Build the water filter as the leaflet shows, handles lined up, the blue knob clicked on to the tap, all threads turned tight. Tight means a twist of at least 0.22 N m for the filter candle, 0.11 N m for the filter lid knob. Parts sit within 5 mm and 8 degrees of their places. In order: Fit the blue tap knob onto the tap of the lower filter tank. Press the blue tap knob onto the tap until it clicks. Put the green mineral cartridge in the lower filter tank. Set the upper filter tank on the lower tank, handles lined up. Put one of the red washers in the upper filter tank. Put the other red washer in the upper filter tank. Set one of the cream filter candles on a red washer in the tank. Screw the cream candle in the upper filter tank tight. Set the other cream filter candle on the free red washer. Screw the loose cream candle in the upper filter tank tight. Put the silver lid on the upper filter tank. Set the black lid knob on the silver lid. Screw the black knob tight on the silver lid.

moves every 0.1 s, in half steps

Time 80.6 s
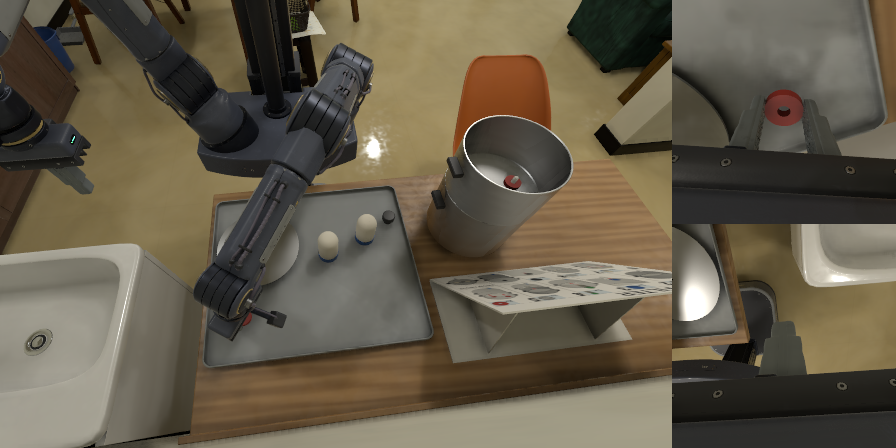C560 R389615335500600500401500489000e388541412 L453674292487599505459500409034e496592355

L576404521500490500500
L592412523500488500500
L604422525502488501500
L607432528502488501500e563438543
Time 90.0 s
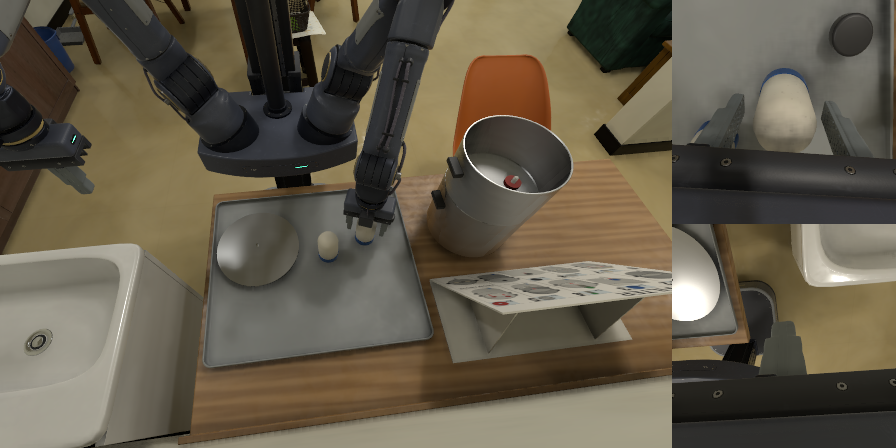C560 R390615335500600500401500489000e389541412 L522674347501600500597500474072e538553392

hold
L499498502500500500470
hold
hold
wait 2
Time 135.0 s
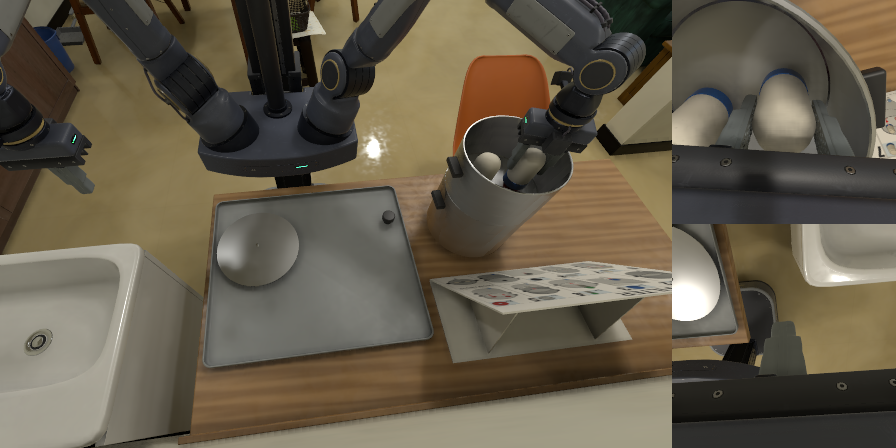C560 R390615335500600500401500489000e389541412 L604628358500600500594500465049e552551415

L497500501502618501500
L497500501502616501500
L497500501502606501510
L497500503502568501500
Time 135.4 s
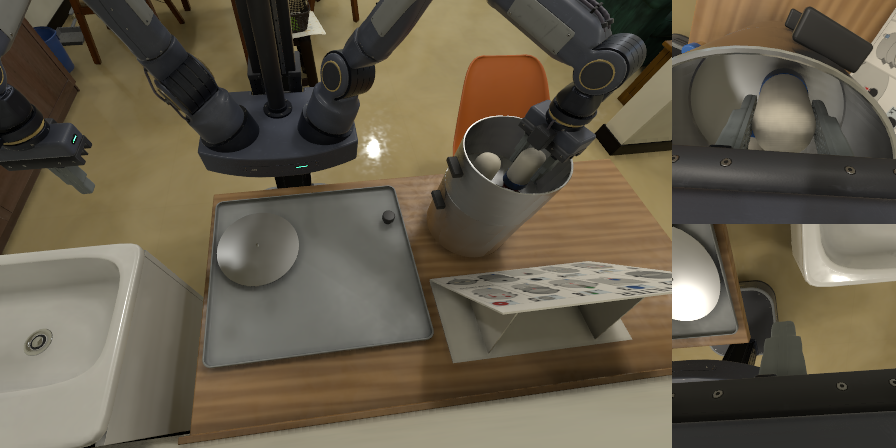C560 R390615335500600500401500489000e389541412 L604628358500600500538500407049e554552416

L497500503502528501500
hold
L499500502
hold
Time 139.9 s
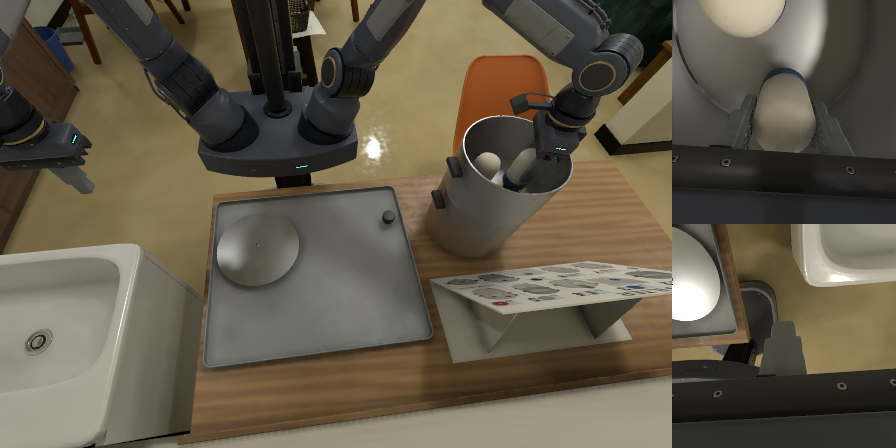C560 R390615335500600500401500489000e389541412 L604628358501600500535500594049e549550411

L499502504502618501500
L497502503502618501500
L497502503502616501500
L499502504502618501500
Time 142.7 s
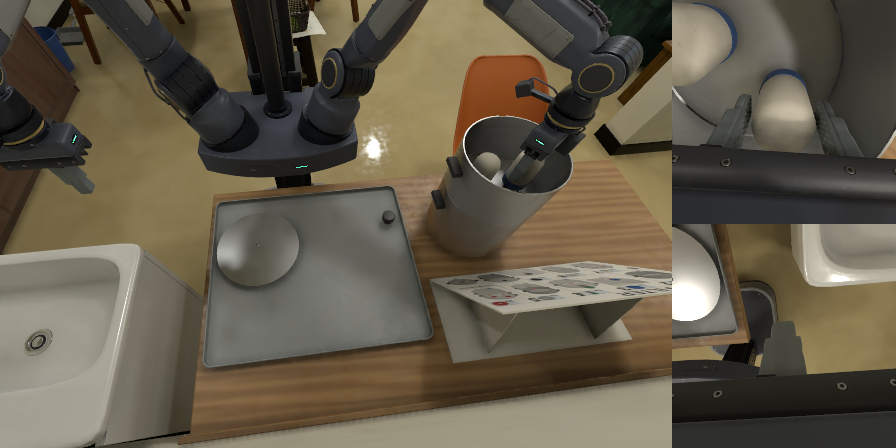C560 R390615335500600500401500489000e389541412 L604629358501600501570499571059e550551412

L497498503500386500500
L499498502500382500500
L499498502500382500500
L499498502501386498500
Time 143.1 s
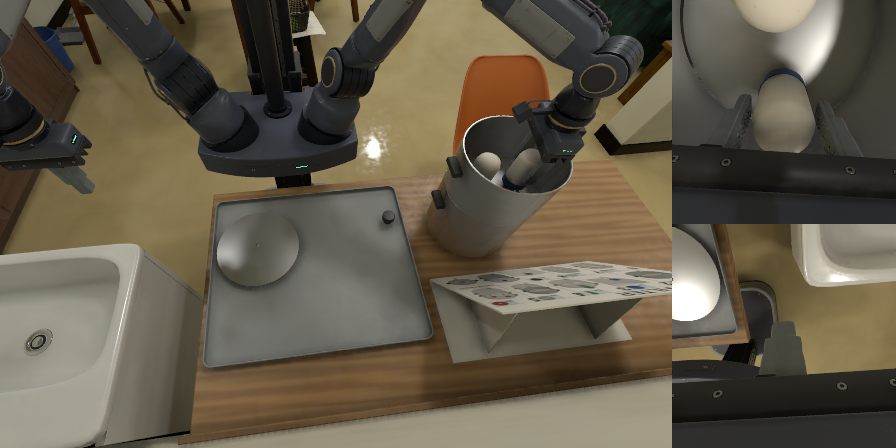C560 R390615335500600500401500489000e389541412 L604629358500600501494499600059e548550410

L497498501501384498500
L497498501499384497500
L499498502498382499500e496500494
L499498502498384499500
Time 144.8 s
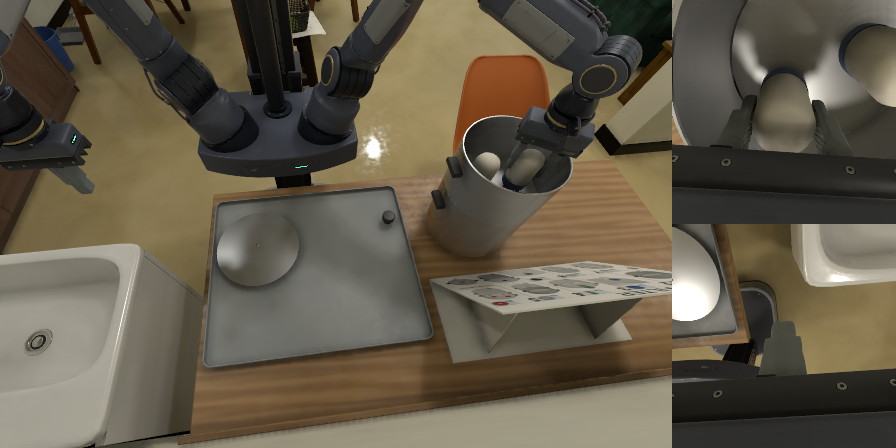C560 R390615335500600500401500489000e389541412 L604629358501600501416500554049e546550408

L497504503501616503500
L497504503501618503500
L497504503501616503500
L499504504501618503500
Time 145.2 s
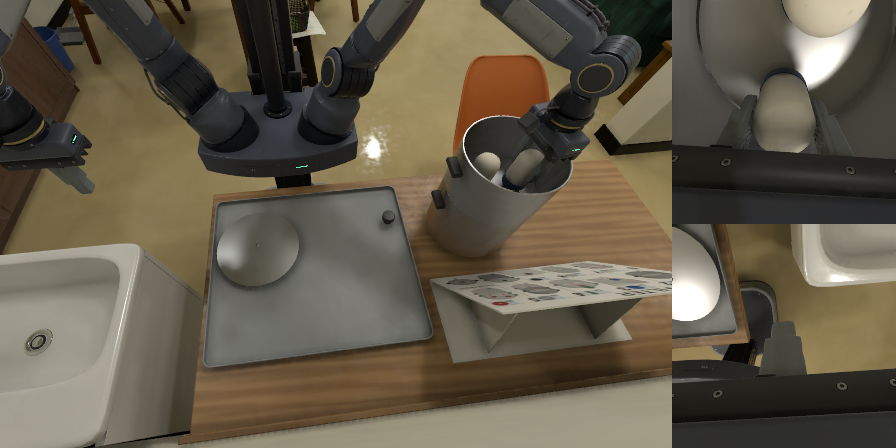C560 R390615335500600500401500489000e389541412 L604629358501600500484500599049e548550411

L499504504501616503500
L499506504501618503500
L499506504502616501500
L499506504504616501500
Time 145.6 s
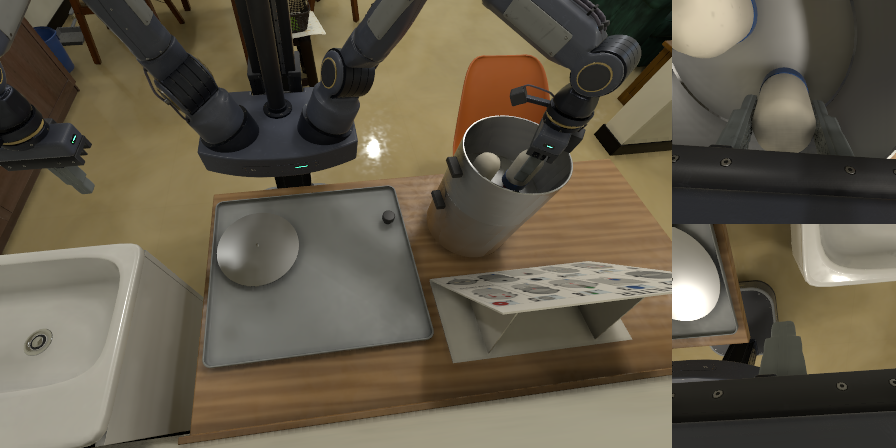C560 R390615335500600500401500489000e389541412 L604629358501600499563500578049e550550413

L499506504504616501500
L499506504502618501500
L499506504502616501500
L499506504502616501500
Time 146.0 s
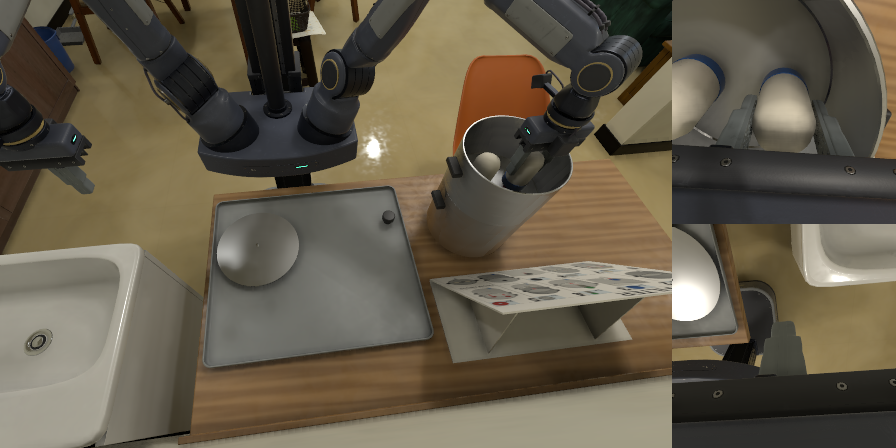C560 R390615335500600500401500489000e389541411 L604629358500600499600500505049e552551414

L499506504502616501500
L499508504502618501500
L499508504502616501500
L499508504502616501500
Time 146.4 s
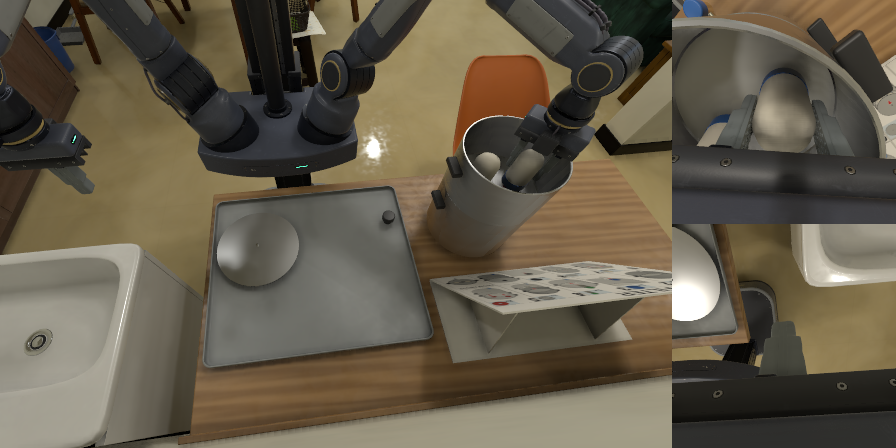C560 R390615335500600500401500489000e389541411 L604629358500600499571500429049e553552415

L499508504503612499500
L499508504503598499500
L499508504502580501500
L499508504502562501500
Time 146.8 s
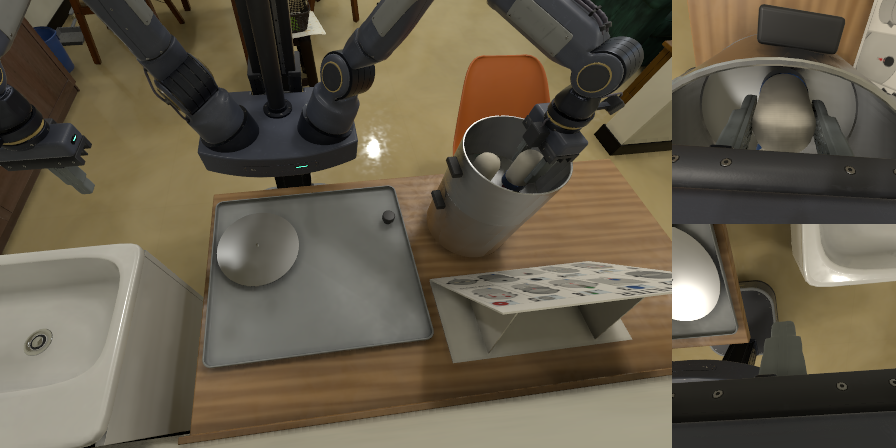C560 R390615335500600500401500489000e389541411 L604629358500600500509500400049e555552417

L499506504502548501500
L499506504502540501500
L499506504502532501500
L499506504502524501500
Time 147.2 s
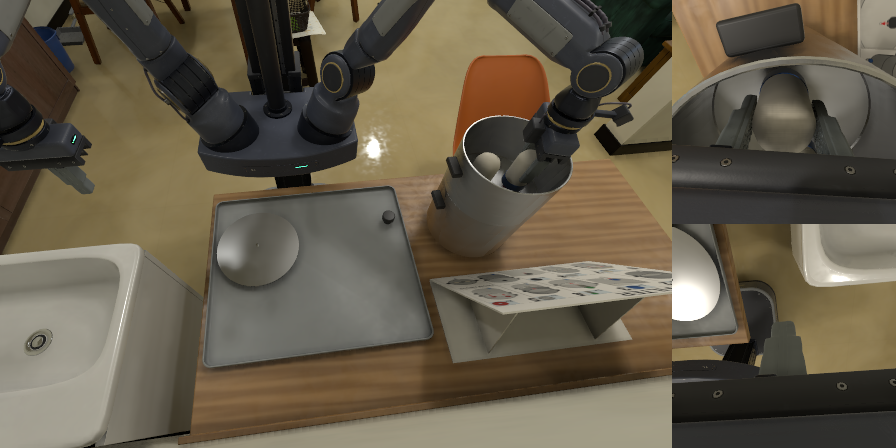C560 R390615335500600500401500489000e389541411 L604629358500600500479500402049e555552417

L499506504502516501500
L499506504502508501500
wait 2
L499502504
L499500504502502501512
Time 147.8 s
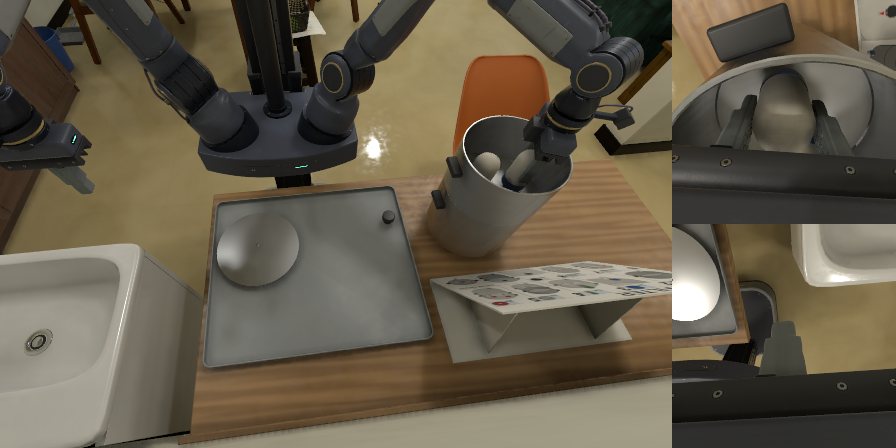C560 R390615335500600500401500489000e389541411 L604629358500600500472500404049e555552417

hold
L499498504
hold
hold
hold
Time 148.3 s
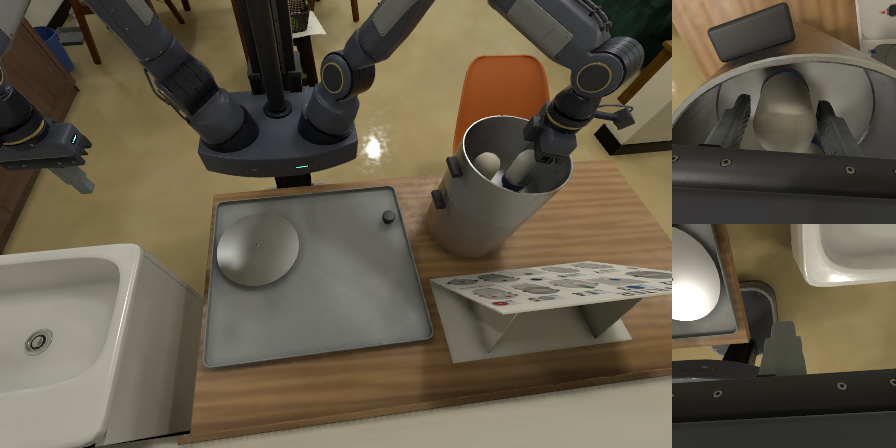C560 R390615335500600500401500489000e389541412 L604629359500600501472500404061e555552417

L499494502
L497472501
L495442502
L484408502498502499500
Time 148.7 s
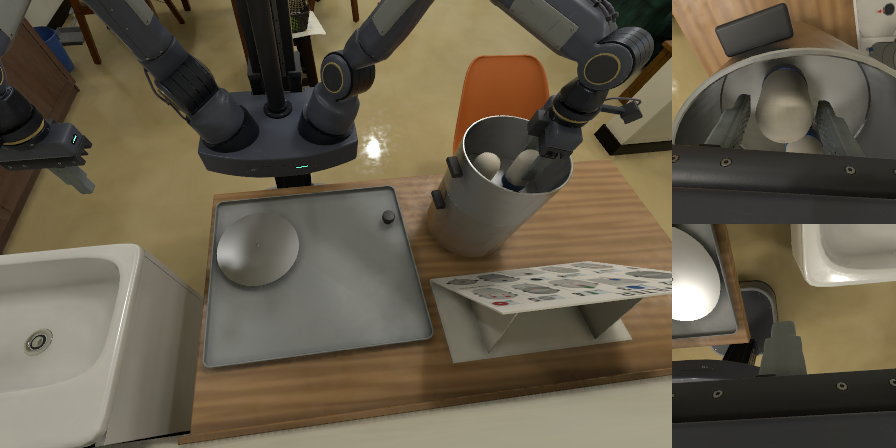C560 R390615335500600500401500489000e389541412 L603624359500600501471501404061e554552418

L466392504498502499497
L433398508500504500500
L401420511500506500500
L379458514500508500500
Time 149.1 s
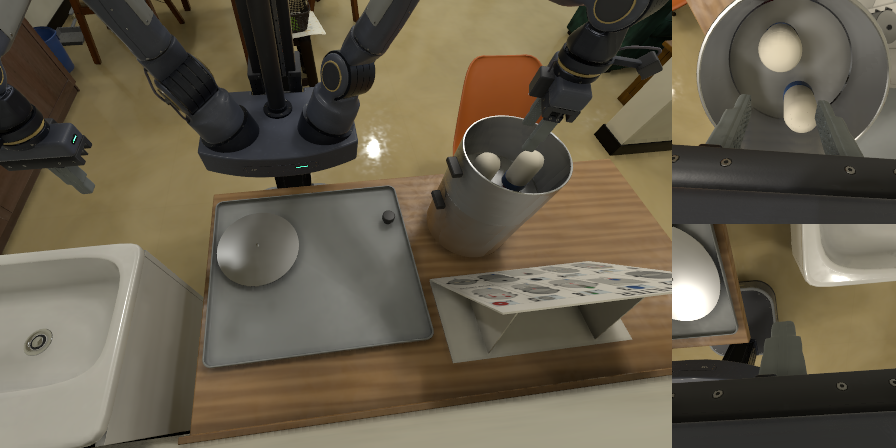C560 R390615335500600500401500489000e389541412 L591604360500600500469500405058e547547425

L368490514500508500495
L366518513502508501500
L371534513501506503500
L368544509499508502500
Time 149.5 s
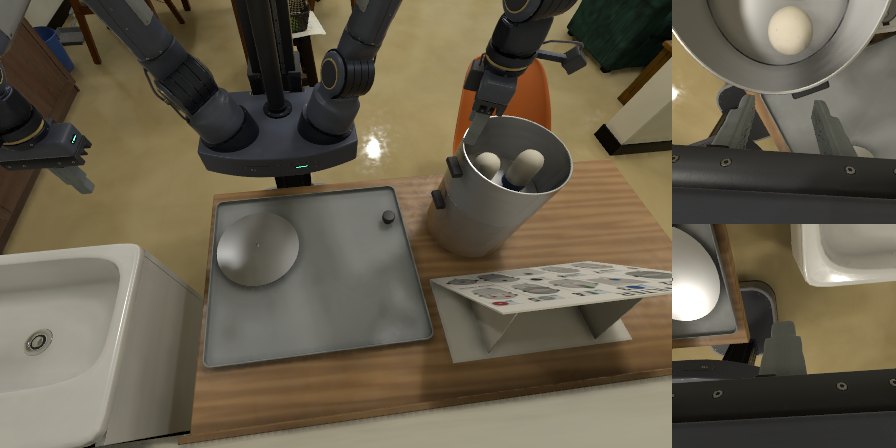C560 R390615335500600500401500489000e389541411 L564606362500600501463501407053e539543436

L369544507499508502495
L369544501500508500500
L373544496500506500497
L375546491499508502500
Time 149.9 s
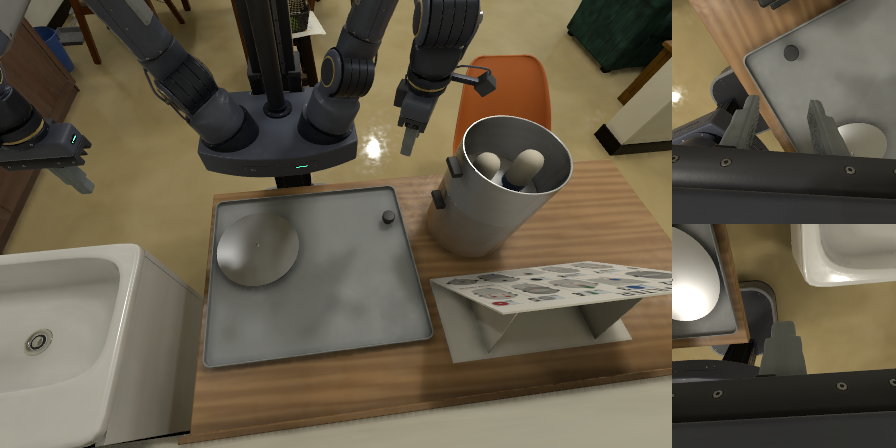C560 R390615335500600500401500489000e389541411 L537615362501600500459501409045e538543439

L372546487499508502500
L372546481499508502500
L374546475499508502495
L375546469499508502500
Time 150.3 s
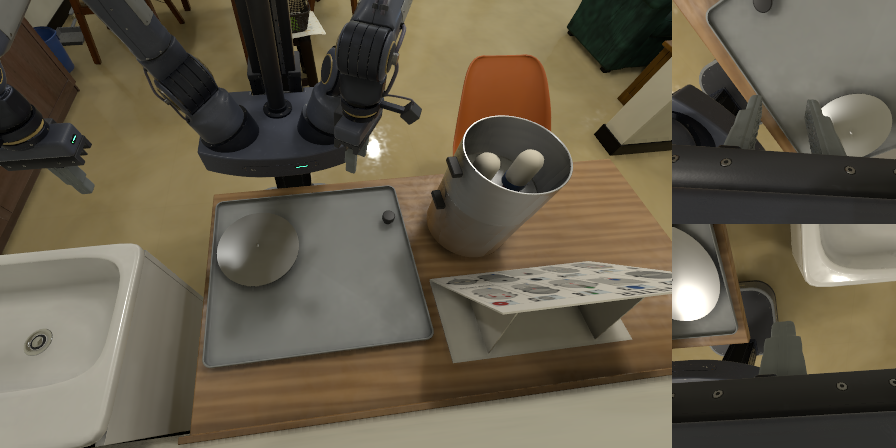C560 R390615335500600500401500489000e389541412 L510625358501600500453500412040e541544426

L376544465499508502500e499520380
L378544462499506502500e484528374
L381546459499506502495
L382550457497508501500
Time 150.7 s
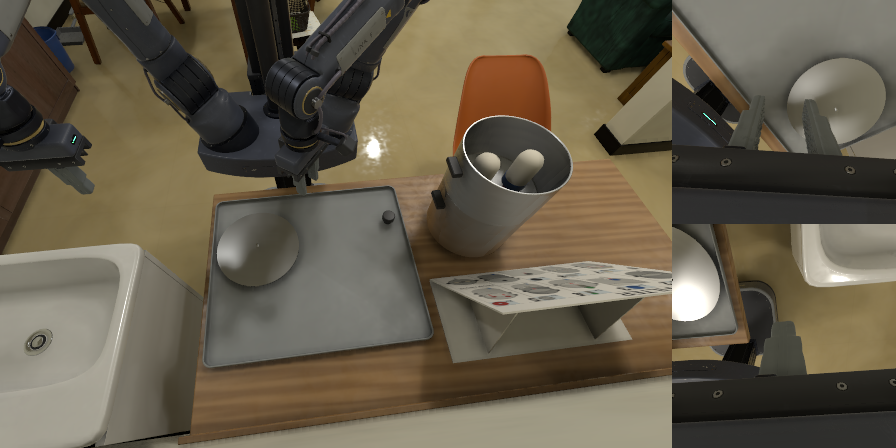C560 R390615335500600500401500489000e389541412 L485635350500600500449501414035e538549401

L384556456497508501500
L388566457499506502500
L398576459500506500497
L415588465
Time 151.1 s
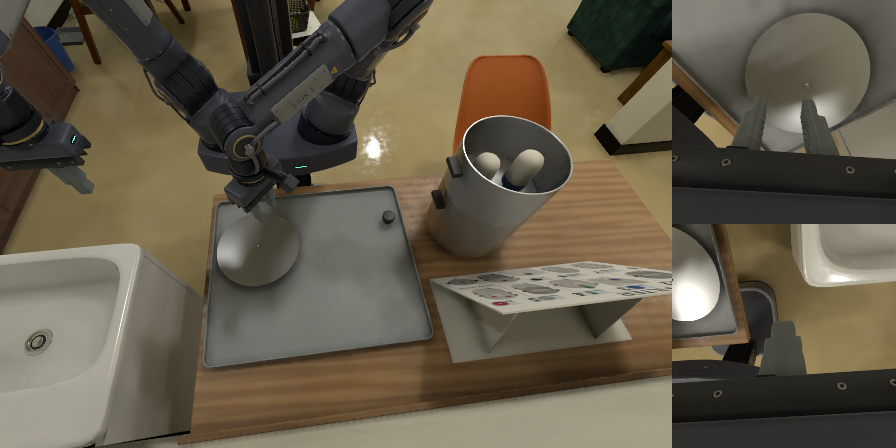C560 R390615335500600500401500489000e388541412 L461649342500600501444501417032e522559379

L439590474497504501500
L465582485
L488564493
L501534498
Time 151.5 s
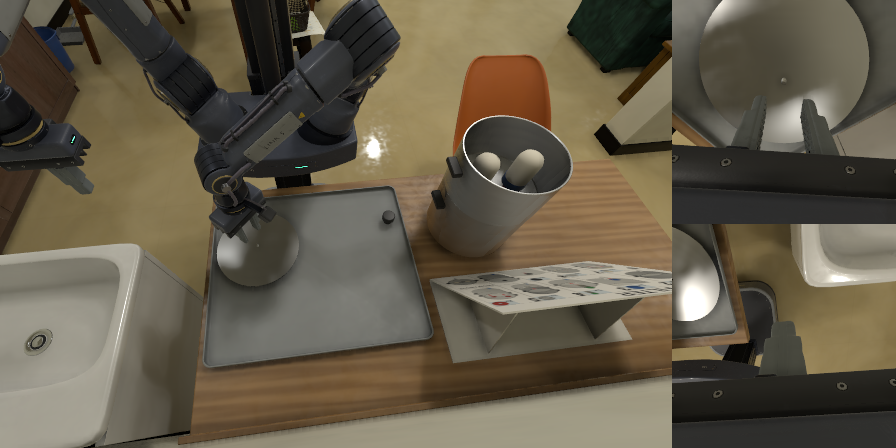C560 R390615335500600500401500489000e388541412 L452665338500600500443500418032e512567369

hold
hold
hold
hold
L502498501
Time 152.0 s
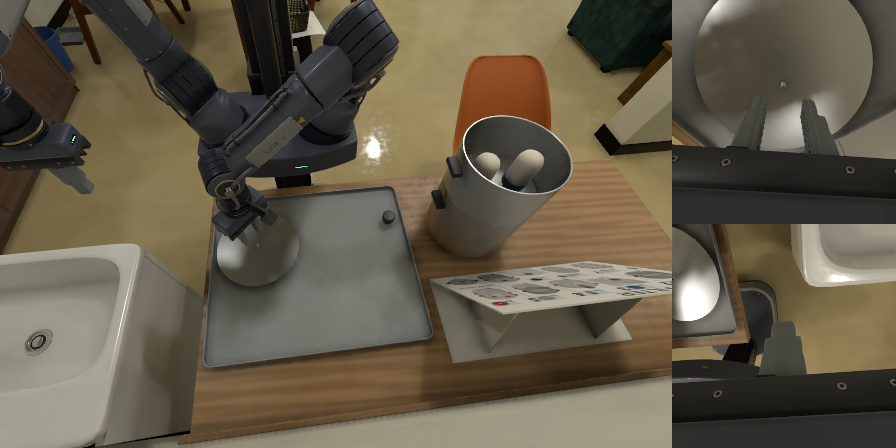C560 R390615335500600500401500489000e388541412 L452667338500600500443500418032e512568368

L503498499
L504498500
hold
hold
hold
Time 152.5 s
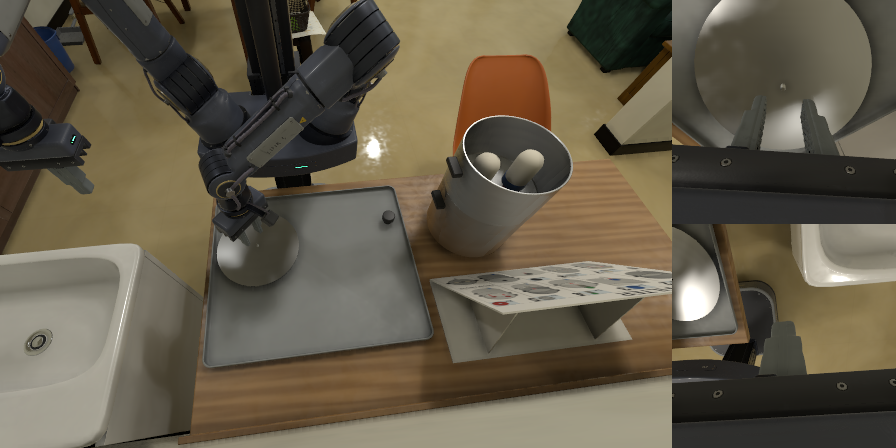C560 R390615335500600500401500489000e388541412 L452667338500600500443500418032e512568368

L504516501
L504536501
L504546501
L504546501
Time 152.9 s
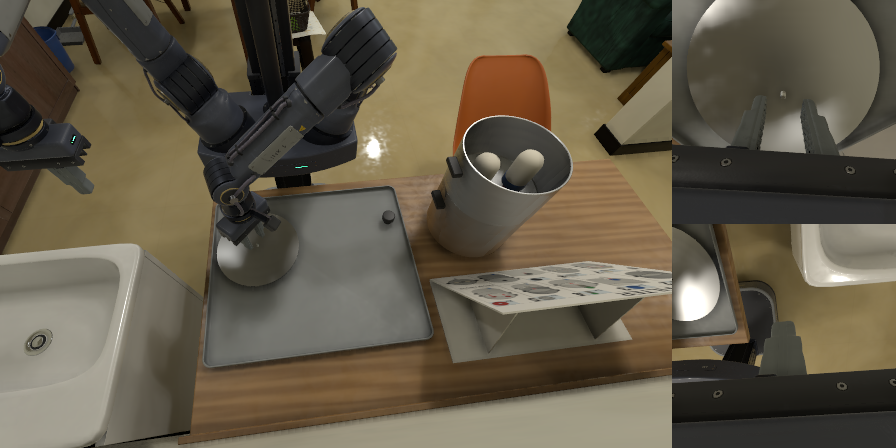C560 R390615335500600500401500489000e388541412 L453673337500600500443500418032e511570366

L502538501
L501528503
L501514503500500500500
hold
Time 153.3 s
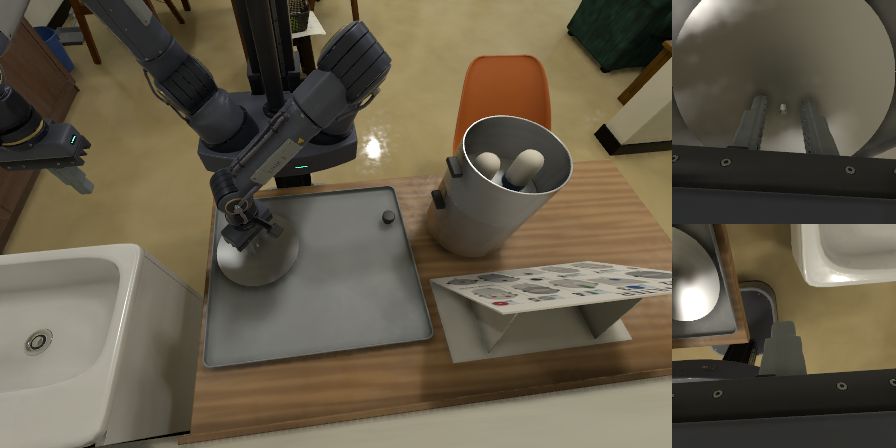C560 R390615335500600500401500489000e388541412 L453679337500600500443500418032e510573364

hold
L502498501500500500468
hold
hold
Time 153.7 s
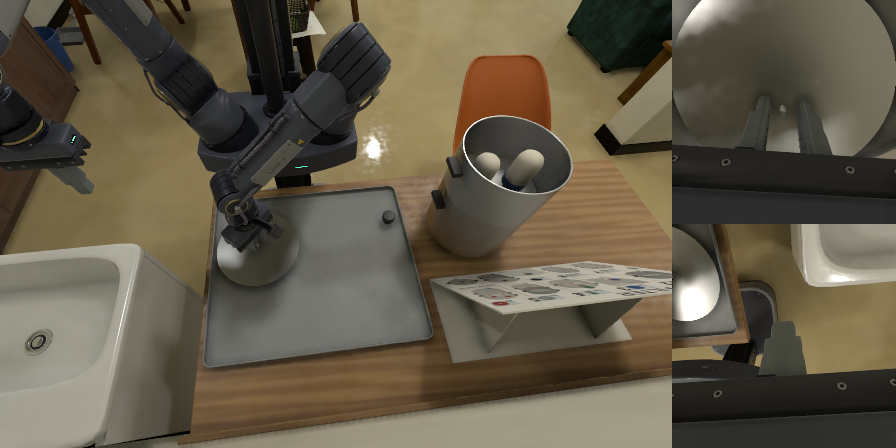C560 R390615335500600500401500489000e388541412 L453680337500600500443500418017e509573364

hold
hold
hold
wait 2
L501472503
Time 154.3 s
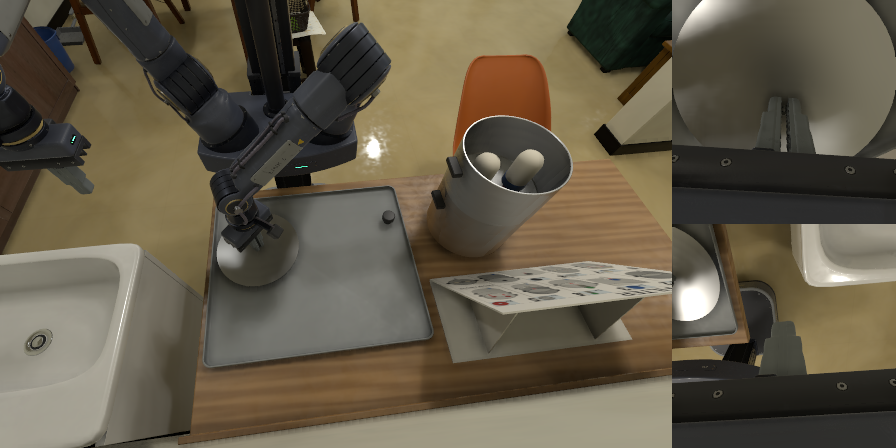C560 R390615335500600500401500489000e388541412 L453680337500600500443500418005e509573364

L501442503
L503410503
L507394503500498500500
L516386504500494500500
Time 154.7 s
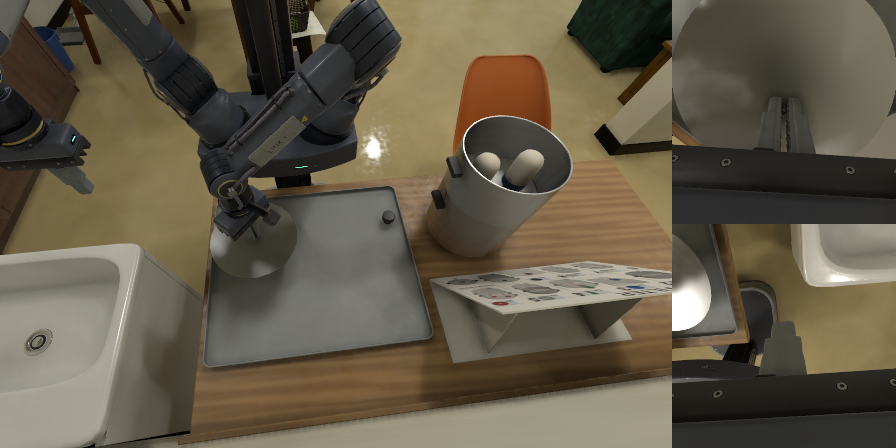C560 R390615335500600500401500489000e388541412 L453666338500600500443500418005e514566370

L521388506500492500500
L532390506500490500500
L540392507500486500500
L552396509500482500500
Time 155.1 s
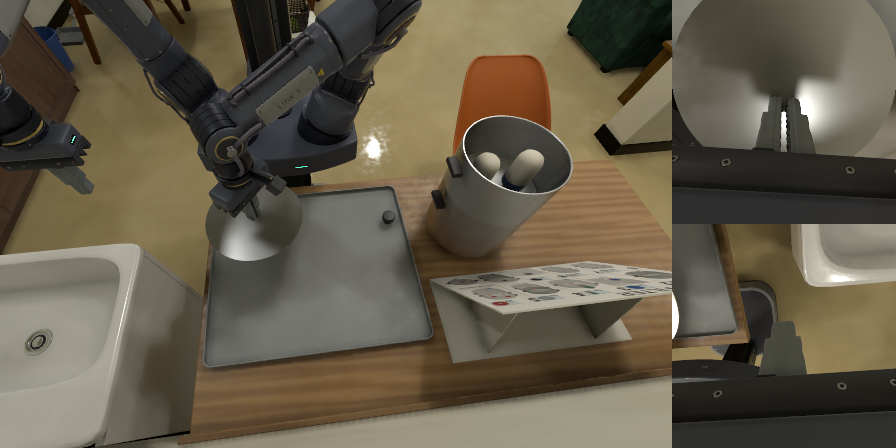C560 R390615335500600500401500489000e388541412 L460641338500600500450500414005e521557381

L561402513500478500500e546468554
L572412513500474500500e548472559
L579420513500472500500
L589426515500468500500
